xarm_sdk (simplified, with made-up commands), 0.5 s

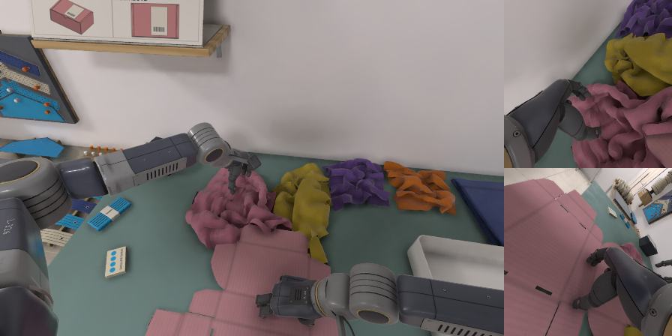R 312 -36 816, 11 0 -99, 9 100 1, 83, tips 15 -2 125, 24 96 125, 6 96 125, -10 40 66, -21 39 59. L 628 120 898, 0 1 -100, -95 30 0, 68, tips 15 -5 124, 24 -88 125, 6 -89 125, -10 -41 65, -22 -39 59. Base. Head 8 42. Camera 116 12 1420, 74 10 -67, 14 -99 0
right.set_servo_cartesian([311.7, -35.6, 816.4, 179.5, 6.1, 175.0])
right.set_gripper_position(734)
right.move_thumb(15.1, -2.1, 124.7)
right.move_index(23.5, 95.9, 124.6)
right.move_middle(6.1, 95.8, 125.1)
right.move_ring(-9.5, 39.8, 65.8)
right.move_little(-21.3, 39.0, 59.4)
left.set_servo_cartesian([627.6, 120.3, 898.3, 179.7, 0.2, -107.4])
left.set_gripper_position(601)
left.move_thumb(15.1, -5.2, 124.1)
left.move_index(23.7, -87.7, 125.4)
left.move_middle(6.0, -88.6, 125.5)
left.move_ring(-10.1, -41.3, 64.7)
left.move_little(-21.6, -39.4, 59.1)
base.move(0.0, 0.0, 0.0)
head.move(8.0, 41.9)

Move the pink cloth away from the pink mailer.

right.set_servo_cartesian([312.2, -37.2, 811.4, 180.2, 6.2, 175.3])
right.set_gripper_position(732)
right.move_thumb(14.1, -2.0, 123.7)
right.move_index(25.3, 95.7, 125.2)
right.move_middle(6.6, 96.2, 125.7)
right.move_ring(-9.6, 40.0, 65.8)
right.move_little(-21.2, 39.1, 59.4)
left.set_servo_cartesian([621.3, 112.1, 875.7, 180.2, 0.2, -120.9])
left.set_gripper_position(608)
left.move_thumb(14.8, -4.9, 124.0)
left.move_index(23.8, -88.2, 125.3)
left.move_middle(6.1, -88.2, 125.7)
left.move_ring(-10.1, -40.3, 65.6)
left.move_little(-21.3, -39.4, 59.1)
base.move(-0.1, 0.0, 0.0)
